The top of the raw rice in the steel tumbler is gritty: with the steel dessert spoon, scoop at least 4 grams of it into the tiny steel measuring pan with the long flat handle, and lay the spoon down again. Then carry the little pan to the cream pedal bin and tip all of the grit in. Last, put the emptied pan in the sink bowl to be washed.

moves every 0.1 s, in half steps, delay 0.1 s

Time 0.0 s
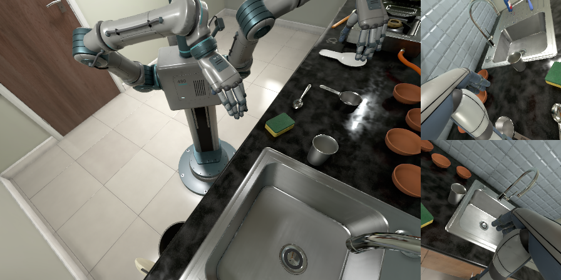C553 R505594356500600500568500427093t515490622i521603619m504605623r487605619l472601598e406568394 L604591405500600500491500600093t515510622i521397619m504395623r487394619l472398598e527565408

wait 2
Li501500500r500508502l500502501
Li502500500m501500500r500536501l501519507
Lm502500500r501558485l504543503
Lr503561465l509561482
Li501500500r504540462l509549468
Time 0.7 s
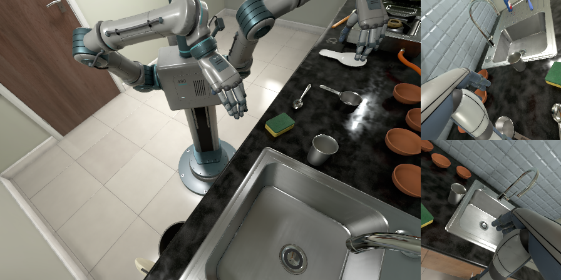C553 R505594356500600500568500427093t515490622i521603619m504605623r487605619l472601598e406568394 L604591405500600500491500600093t515510622i523397619m504395623r487416622l472409603e527565408

Lr503517471
Ll503508483
Lt500499500i500501500m500501500
R503500498502500499500 L503500498498500497500t500488500i500510503m500512500r500501497l501501497
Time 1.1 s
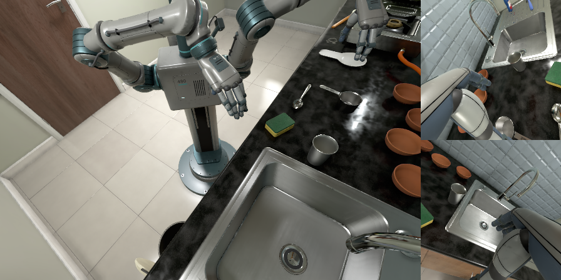C553 R505594356500600500568500427093t515490622i521603619m504605623r487605619l472601598e406568394 L604591405500600500491500600093t515510622i524397619m506395623r491468582l481466575e527565408

R508502494504502495500 L507502493495502494500i500510503
R515506489506504491500 L513504488491504487500t500489500m500511500l501500499
R521508485508506487500 L520504480486508481500t500488500i500510502m500511500
R529508479512508482500 L527504476484508475500t500489500i500512501m500512500
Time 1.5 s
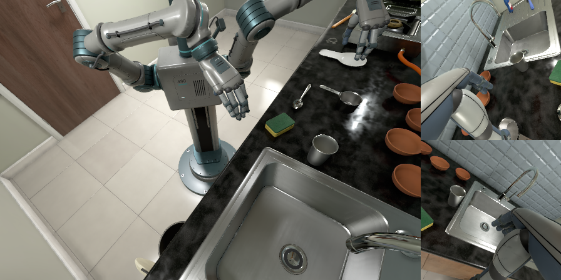C553 R507594355503600502567499426093t515490622i521603619m504605623r487605619l472601598e406569392 L606592403505600496493504600077t515499622i524406622m506407623r491469578l481468571e527566407

R536510474515508477500 L530506473483508473500t500490500i500512501m500512500
R539514469516510474500 L530504473482508471500t500494500i500510500m500512500
R543514467516510471500 L531502475481506470500t500495500i500509500m500512500
R542514469516510471500 L532500477481502470500t500495500i500508500m501513500
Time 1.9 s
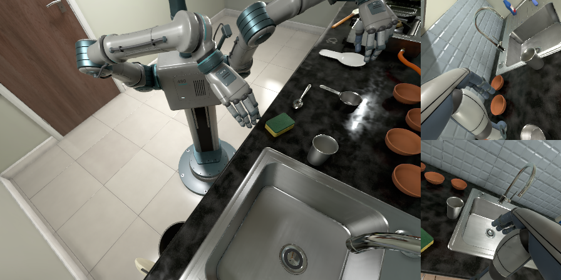C553 R514596351517598511563498423093t515490622i521603619m504605623r487605619l472601598e408574386 L612593398521597485500516599054t515488622i524418623m506419623r491469578l482468571e527568404

R542514469517512473500 L534496478480498472500t500494500i500513500m501506500
R542514469517512473500 L536494481480494472500t500492500i500508500m500506500
R544516468516510471500 L538494485481492470500t500492500i500507500
R542516469516510471500 L536492489482490471500t500490500e504522472
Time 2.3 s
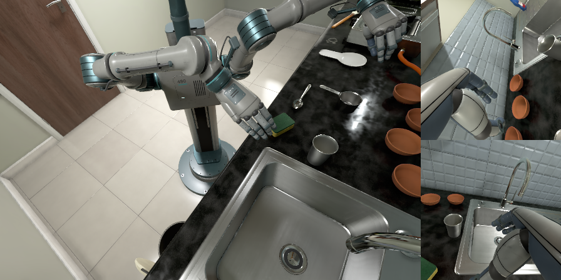C553 R525599343540589522555496416093t515490622i521603619m504605623r487605619l472601598e411580380 L621591392544585470506531595033t515480622i524432624m507432623r491469578l482468571e528571400

R544516468519512472500 L537490493482488471500t500496499i500504499m500504499r500500499
R545516470517512473500 L539490499483484473500t501487496i499508498m500508497r500501496l501501497
R543516471516510471500 L537490503482482476500t500497500i500499500m501500500r500500499l501500500
R542516472516510471500 L536490509484478477500m500497501
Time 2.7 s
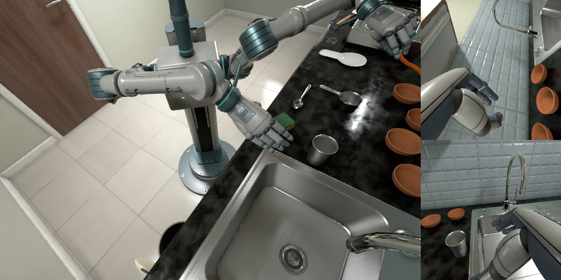C553 R536602337560575528547496412093t515490622i521603619m504605623r487605619l472601598e415587374 L630589390563569465505542591018t515471621i524438623m506438622r491469578l482468570e529575394

R540516471516510474500 L534492513485476479500l500499502
R537516473514510478500 L534494520483474480500r500500501
R532512479510508480500 L533496525484474482500
R524508485508506484500 L531498532485472486500
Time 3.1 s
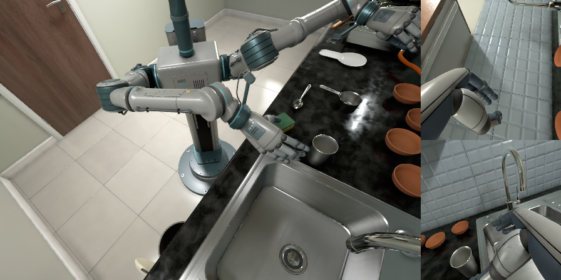C553 R545605331575558532540499408093t515490622i521603619m504605623r487605619l472601598e419595370 L639587393579554470497553585020t515470622i524435623m506435623r491469578l481468570e529580390

R516506491506506488500 L526500536486470488500
R508504494 L524504540487468489500
L521508542487468492500e499532478
R500500500502500499500 L517514547488466497500
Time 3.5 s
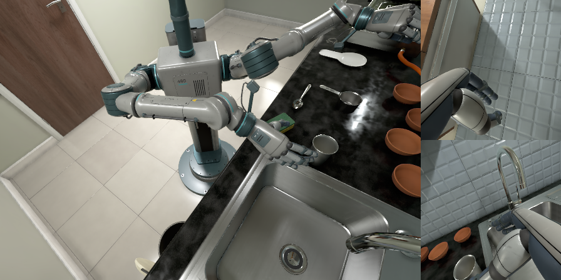C553 R549606329581550531536500407093t515490622i521603619m504605623r487605619l472601598e421598368 L645586401588544481486561578020t515470622i524435623m506435623r491469578l481468571e529585386

R500500500 L515518551489466498500
R499500498500500500500 L512520553489466498500
L507524554488466501500
L503532555488466504500
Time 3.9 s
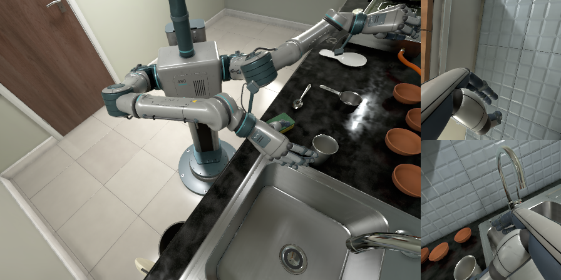C553 R549606329581550532536500407093t515490622i521603619m504605623r487605619l472601598e421598368 L649590413591541502468569565020t515470622i524435623m506435623r491469578l481468571e529591382

L498538556490466507500
L495540555491468509500
L493536552490470507500
L495530541492476506500
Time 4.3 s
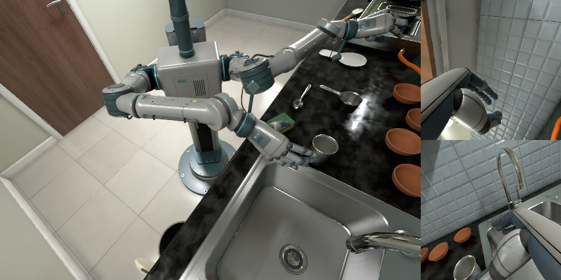C553 R549606329581550531536500407093t515490622i521603619m504605623r487605619l472601598e421598368 L648598426586546521450572549020t515470622i524435623m506435623r491469578l481468571e527594380

L497522530495482506500
L499512516498490504500
L499504506498496501500
hold
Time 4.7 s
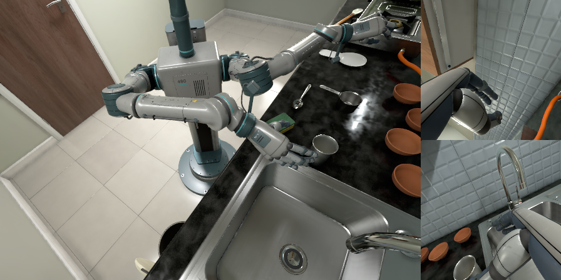C553 R549606329581550531536500407093t515490622i521603619m504605623r487605619l472601598e421598368 L647603434581550530442572538020t515470622i524435623m506435623r491469578l481468571e526595379

hold
hold
L500496503502498499500
L500492510502496496500
L498486518504490495500
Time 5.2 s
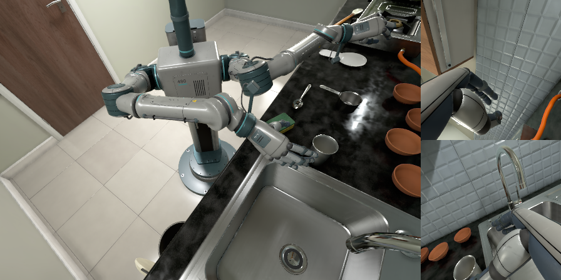C553 R549606329581550531536500407093t515490622i521603619m504605623r487605619l472601598e421598368 L647603434581550531441572537020t515470622i524435623m506435623r491469578l481468571e526595379

L494480529505484494500e494500499
L491474539507478490500e491496501
L486470549507472490500e493498500
L482468557506466491500e493502497
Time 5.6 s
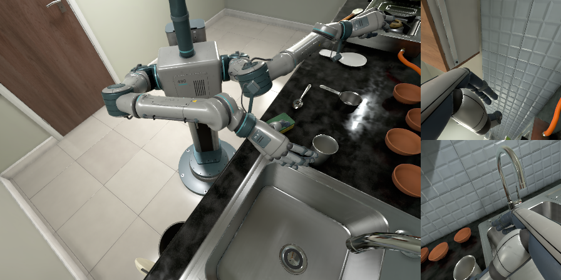C553 R549606329581550531536500407093t515490622i521603619m504605623r487605619l472601598e421598368 L646599439580545540441573534020t515470622i524435623m506435623r491469578l481468571e526596379

L474470563505462494500e490502497
R500500500 L465474567504458495500e489502498
L454482570502456499500e489504498
L446492572496452505500e489504498
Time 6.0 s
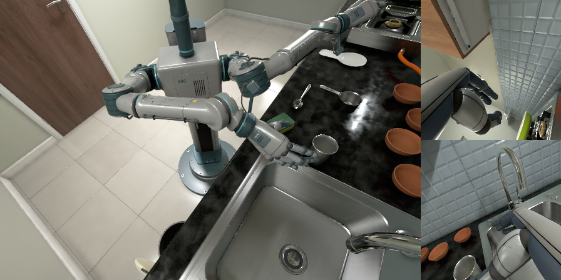C553 R549606329581550531536500407093t515490622i521603619m504605623r487605619l472601598e421598368 L640592455567538564438576520020t515470622i524435623m506435623r491469578l481468571e524595379

L441506565490452510500e488504497
L437520556485456516500
L434536545479460525500e489504498
L435548530474468529500e487504499
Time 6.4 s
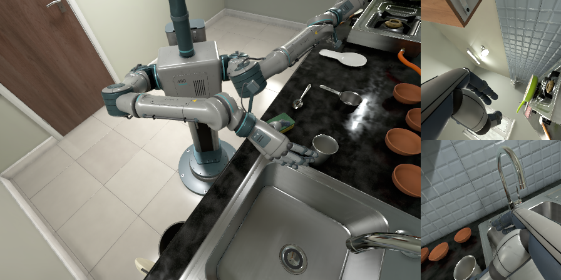C553 R549606329581550531536500407093t515490622i521603619m504605623r487605619l472601598e421598368 L626593469539547579430571492020t515470622i524435623m506435623r491469578l481468571e521595379

Re500494503 L437560511467476533500e486504498
L443566492464486539500e486502498
L450568472461498541500e487502499
L458566452461510541500e487502499
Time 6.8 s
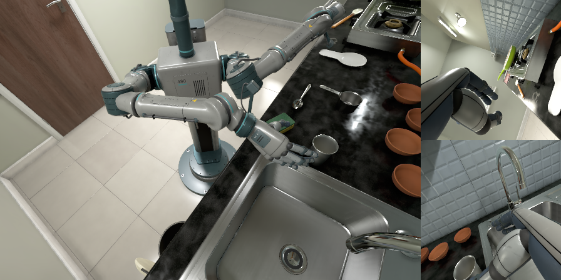C553 R549606329581550531536500407093t515490622i521603619m504605623r487605619l472601598e421597369 L611606472511570570419547465020t515470622i524435623m506435623r491469578l481468571e518596379

L464558437459520539500e487500499
L469548426460530537500e487496502
L473540418463538534500e487498502
L475528417467546529500e488498501
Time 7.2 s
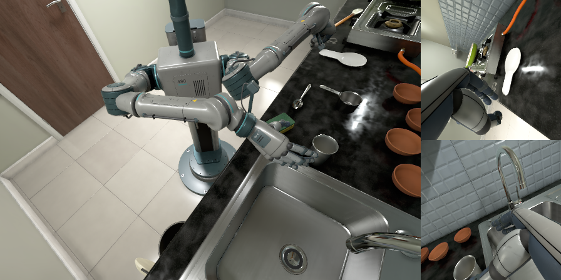C553 R549606329581550531536500407093t515490622i521603619m504605623r487605619l472601598e421597369 L603618461497587550407516466020t515470622i524435623m506435623r491469578l481468571e515597378

L476518416470550524500e490498503
L478508422474552519500e490496503
L479502426478552514500e491496501
L480496435481550508500e491496501
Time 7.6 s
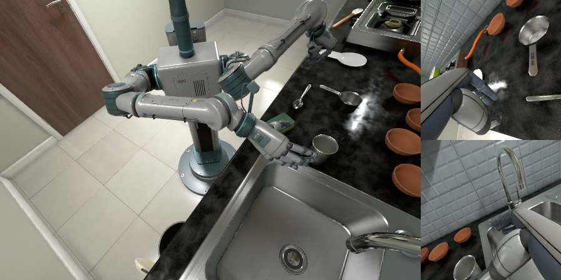C553 R549606329581550531536500407093t515490622i521603619m504605623r487605619l472601598e421598369 L597624439493595529401491505020t515470622i524435623m506435623r491469578l481468571e512597379

L482494444486548505500e492496503
L482492454490542503500e494498502
L484492465491534501500e497498502
L487494472493528500500e497498502
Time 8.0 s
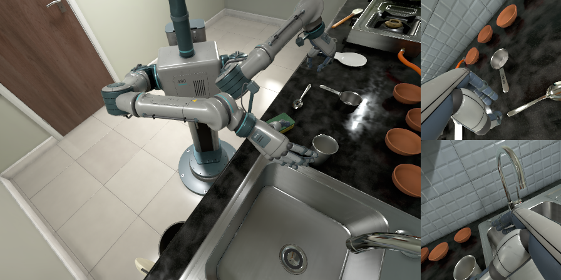C553 R549606329581550531536500407093t515490622i521603619m504605623r487605619l472601598e421597369 L594623428497597522408489538020t515470622i524435623m506435623r491469578l481468571e510597379

L490494480494522499500e500496503
L496496488497514500500e498496501
L498498494e500498500
hold
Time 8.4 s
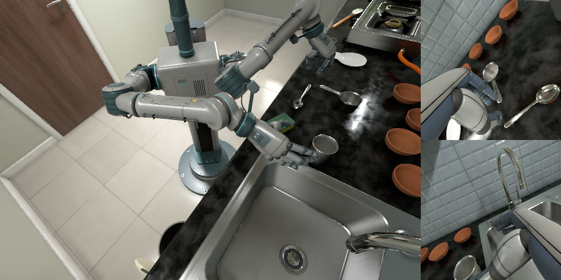C553 R549606329581550531536500407093t515490622i521603619m504605623r487605619l472601598e421597369 L592622422502598518418491556020t515470622i524435623m506435623r491469578l481468571e509597379

hold
hold
hold
R500504500 L500504500
R500518500e500518500 L500518500e500518500
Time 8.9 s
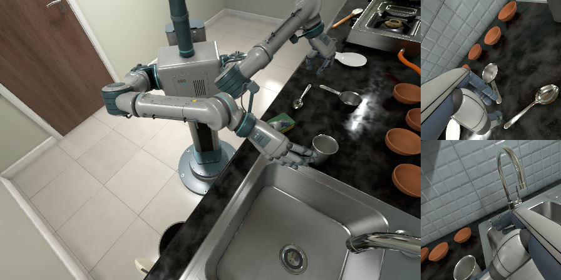C553 R549606329581550531536500407093t515490622i521603619m504605623r487605619l472601598e421597369 L591622421502598518418491557020t515470622i524435623m506435623r491469578l481468571e509597379

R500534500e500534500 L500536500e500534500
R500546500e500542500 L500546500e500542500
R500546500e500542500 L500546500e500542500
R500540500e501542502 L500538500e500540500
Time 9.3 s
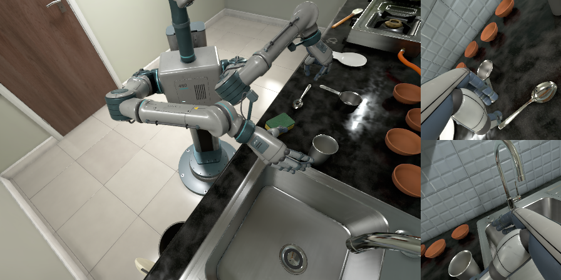C553 R549613329581550532536500407093t515490622i521603619m504605623r487605619l472601598e421603368 L591628421502598518418491557020t515470622i524435623m506435623r491469578l481468571e509603379

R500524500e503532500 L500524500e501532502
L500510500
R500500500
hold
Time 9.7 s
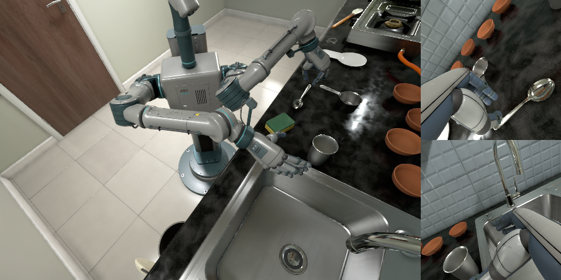C553 R549618329581550531536500407093t515490622i521603619m504605623r487605619l472601598e421610369 L591634421502598518418491557020t515470622i524435623m506435623r491469578l481468571e509609379

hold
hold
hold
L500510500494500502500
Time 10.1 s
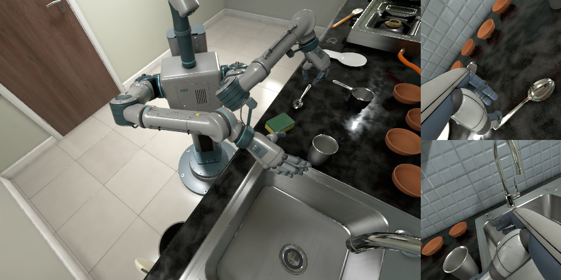C553 R549618329581550531536500407093t515490622i521603619m504605623r487605619l472601598e421610369 L591634421502598518418491557020t515470622i524435623m506435623r491469578l481468571e509609379

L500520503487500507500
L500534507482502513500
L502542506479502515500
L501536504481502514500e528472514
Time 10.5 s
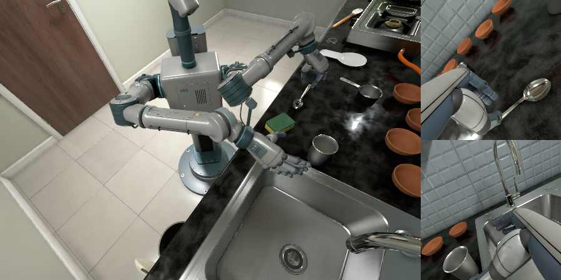C553 R549618329581550531536500407093t515490622i521603619m504605623r487605619l472601598e421610369 L591640422495600508419491558020t515470622i524435623m506435623r491469578l481468571e511605381

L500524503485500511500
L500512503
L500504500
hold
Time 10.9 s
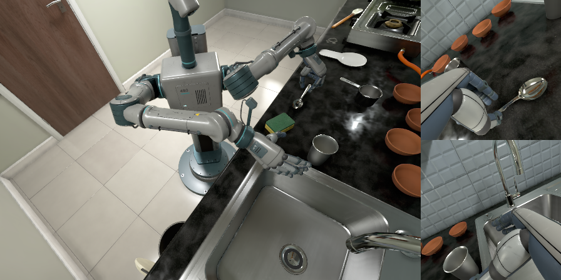C553 R549618329581550531536500407093t515490622i521603619m504605623r487605619l472601598e421610369 L591644422489599499420491559020t515470622i524435623m506435623r491469578l481468571e516601383

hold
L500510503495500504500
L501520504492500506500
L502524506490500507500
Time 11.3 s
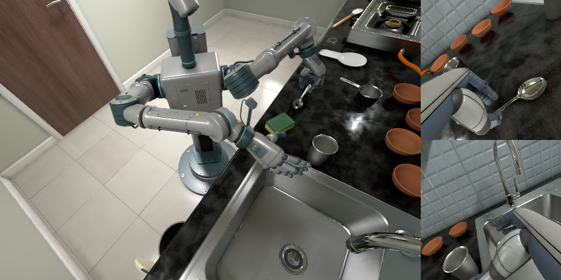C553 R549618329581550531536500407093t515490622i521603619m504605623r487605619l472601598e421610369 L591646422487599497420491559020t515470622i524435623m506435623r491469578l481468571e516600383

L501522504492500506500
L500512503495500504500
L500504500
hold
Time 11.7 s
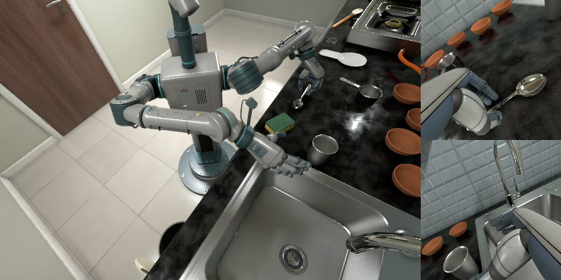C553 R549618329581550531536500407093t515490622i521603619m504605623r487605619l472601598e421610369 L591649423484598492420491560020t515470622i524435623m506435623r491469578l481468571e520597385

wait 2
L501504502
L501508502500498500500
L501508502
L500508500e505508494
